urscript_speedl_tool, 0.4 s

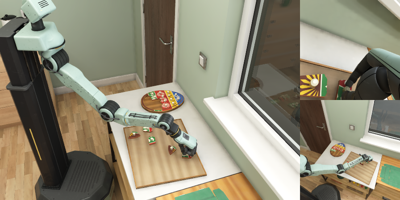R 191 1236 1138, 0 100 0, 98 0 -21, 2, tips 19 41 148, 21 70 150, 8 53 87, -13 49 78. Base. Camera 2025, -1 60 80, 100 2 0

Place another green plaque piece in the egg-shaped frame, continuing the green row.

speedl(in_tool([0.025, -0.015, -0.095, 0.00, 0.00, 0.00]), a=5)
rq_move(254)
set_thumb([0.000, 0.004, 0.001])
set_index([0.000, 0.000, 0.000])
set_middle([0.000, 0.001, -0.011])
set_ring([0.000, 0.000, -0.008])
set_base([0.000, 0.000, 0.000])
